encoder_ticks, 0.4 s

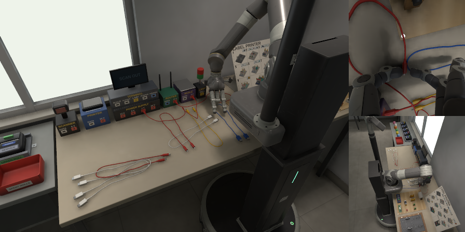R joints 34 51 43 127 -69 41 -120, 429 49 11, -13 4 -99, -95 28 14, 16, tips 0 -22 157, 30 117 164, 0 17 159, -30 121 160. Torso joints 796. Base. Camera -501 703 816, 72 -30 -63, -40 -91 -2
2440,2626,2543,3493,1258,2519,686,16,0,-22,157,30,117,164,0,17,159,-30,121,160,796,0,0,2048

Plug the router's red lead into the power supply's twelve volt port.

2440,2626,2543,3493,1258,2519,686,6,0,-15,158,30,125,157,0,13,160,-30,125,156,796,0,0,2048
